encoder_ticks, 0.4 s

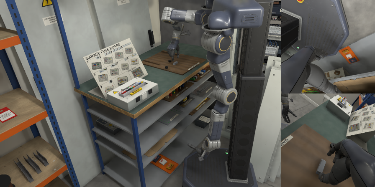R joints 32 87 121 65 -92 -97 -157, 326 -493 921, -9 5 -99, 47 89 0, 35, tips 15 12 125, 15 82 126, 7 43 74, -10 40 66, -21 39 59. L joints 37 -10 2 18 70 -37 48, 171 92 513, 72 -58 -38, 49 5 87, 96, tips 15 12 123, 21 -106 124, 4 -106 125, -13 -107 122, -28 -104 102. Torso joints 660. Base. Camera 162 1231 1616, 23 -84 -50, -97 -21 -10
2408,3041,3428,2790,998,944,265,35,15,12,125,15,82,126,7,43,74,-10,40,66,-21,39,59,2470,1933,2072,2254,2846,1626,2591,96,15,12,123,21,-106,124,4,-106,125,-13,-107,122,-28,-104,102,660,0,0,2048

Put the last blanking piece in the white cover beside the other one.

2414,2993,3439,2756,1028,976,268,35,15,12,125,15,81,126,7,43,74,-10,40,66,-21,39,59,2470,1933,2073,2253,2846,1626,2591,96,15,12,123,21,-106,124,4,-106,125,-13,-107,122,-28,-104,102,660,0,0,2048
